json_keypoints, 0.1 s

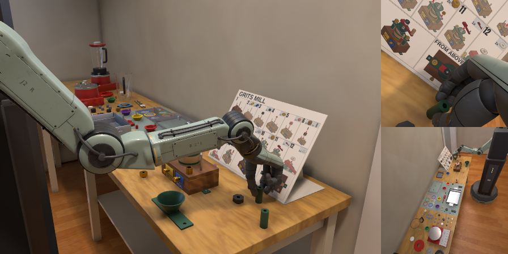R 199 685 827, 0 0 -100, -1 100 0, 20, tips 19 36 149, 31 75 150, 9 76 150, -13 48 80. Base. Camera 815 49 1327, -80 50 -33, 53 85 0
{"arm": {"points": [198.9, 685.5, 946.9, 198.9, 665.4, 826.9, 198.6, 705.2, 826.9], "thumb": [19.5, 36.4, 148.6], "index": [30.6, 74.9, 150.1], "middle": [8.5, 75.9, 149.7], "ring": [-13.3, 48.4, 79.6]}, "base": [0.0, 0.0, 0.000]}

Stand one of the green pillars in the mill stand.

{"arm": {"points": [198.9, 685.5, 946.9, 198.9, 669.6, 827.0, 198.7, 701.1, 826.9], "thumb": [19.5, 40.3, 148.7], "index": [30.6, 68.9, 150.1], "middle": [8.5, 70.9, 149.7], "ring": [-13.3, 48.3, 79.7]}}
